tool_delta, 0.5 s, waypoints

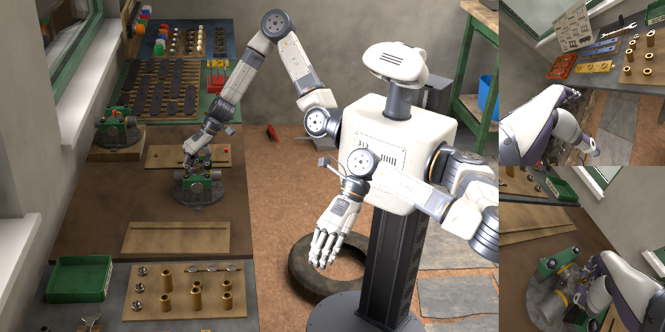R -169 993 1585, 0 100 0, -88 0 -47, 2, tips 18 34 106, 19 58 108, 7 44 66, -10 40 58, -21 41 53. L 195 871 1038, 0 100 0, 66 0 75, 96, tips 15 12 123, 21 -106 124, 4 -106 125, -13 -107 122, -28 -104 102. Base. Camera 1085, 0 52 85, 100 -1 0

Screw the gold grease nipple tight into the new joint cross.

R500499501499500537498t502515491i502483489m500501497r499501498l500501498 L500500500 B500500500
